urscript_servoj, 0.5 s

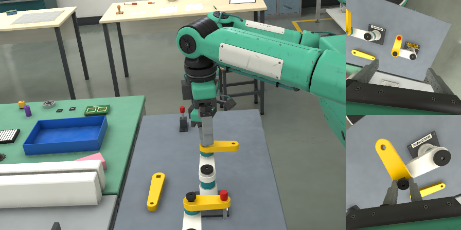R joints 106 18 -100 98 -76 84 -78, 546 -1 175, 0 0 -100, 41 91 0, 25. L joints 142 44 -121 90 -55 98 -141, 567 300 399, 0 0 -100, 0 100 0, 110. Torso joints 576. Base. Camera 630 1148 888, 1 -88 -47, -99 4 -10
servoj([1.8547, 0.3201, -1.7395, 1.7085, -1.3205, 1.4592, -1.3637]) # right
rq_move(198) # right
servoj([2.4698, 0.7595, -2.1162, 1.5645, -0.9621, 1.7114, -2.4689]) # left
rq_move(0) # left
set_torso([0.576])
set_base([0.000, 0.000, 0.0000])

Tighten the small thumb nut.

servoj([1.9293, 0.3018, -1.8329, 1.7019, -1.2491, 1.3878, -0.2031]) # right
rq_move(254) # right
servoj([2.4689, 0.7586, -2.1162, 1.5623, -0.9620, 1.7117, -2.4701]) # left
set_base([0.000, 0.000, -0.0003])
